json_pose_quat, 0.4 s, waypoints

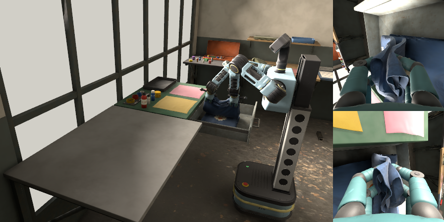R 519 -181 769, 15 -69 -71, -20 -72 66, 3, tips 19 -10 128, 19 9 129, -19 11 130, -19 -8 129. L 318 -172 767, -2 -68 -73, 2 73 -68, 2, tips 18 8 128, 19 -10 130, -19 -11 130, -19 8 129. Base. Camera 199 1776 1512, 30 -86 -40, -94 -34 3
{"right": {"position": [0.519, -0.181, 0.769], "rotation": [0.366, 0.922, -0.064, 0.105], "gripper": 0.003, "thumb": [0.019, -0.010, 0.128], "index": [0.019, 0.009, 0.129], "middle": [-0.019, 0.011, 0.130], "ring": [-0.019, -0.008, 0.129]}, "left": {"position": [0.318, -0.172, 0.767], "rotation": [0.007, -0.015, -0.930, 0.367], "gripper": 0.002, "thumb": [0.018, 0.008, 0.128], "index": [0.019, -0.010, 0.130], "middle": [-0.019, -0.011, 0.130], "ring": [-0.019, 0.008, 0.129]}, "base": [0.000, 0.000, 0.000]}

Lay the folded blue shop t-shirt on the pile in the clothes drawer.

{"right": {"position": [0.518, -0.135, 0.714], "rotation": [0.377, 0.913, -0.077, 0.136], "gripper": 0.000, "thumb": [0.019, 0.005, 0.121], "index": [0.019, -0.016, 0.114], "middle": [-0.019, -0.017, 0.114], "ring": [-0.019, 0.018, 0.113]}, "left": {"position": [0.316, -0.125, 0.711], "rotation": [0.007, -0.016, -0.926, 0.377], "gripper": 0.000, "thumb": [0.019, -0.006, 0.121], "index": [0.019, 0.018, 0.113], "middle": [-0.019, 0.017, 0.113], "ring": [-0.019, -0.016, 0.114]}}
